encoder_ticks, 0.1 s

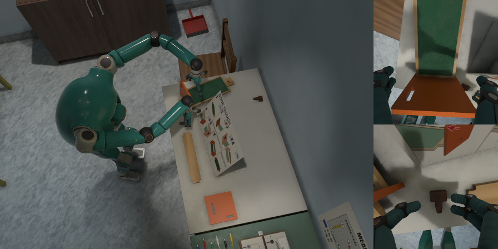R joints 88 -1 -31 49 39 -106 129, 537 86 39, -6 -1 -100, 19 -98 0, 52, tips 0 -35 132, 12 34 133, -12 34 133. L joints 101 65 -77 78 -79 88 -21, 567 270 134, -7 -4 -100, 55 -83 -1, 126, tips 0 87 138, 12 -85 140, -12 -84 140. Torso joints 430. Base. Camera 743 -775 1827, -10 42 -90, 99 12 -6
3046,2037,1691,2610,2492,847,3516,52,0,-35,132,12,34,133,-12,34,133,3199,2784,1168,2940,1145,3051,1814,126,0,87,138,12,-85,140,-12,-84,140,430,0,0,2048

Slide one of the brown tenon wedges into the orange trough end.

3018,2039,1682,2613,2481,868,3506,52,0,-35,132,12,34,133,-12,34,133,3199,2785,1168,2940,1145,3051,1814,126,0,87,138,12,-86,140,-12,-85,140,430,0,0,2048
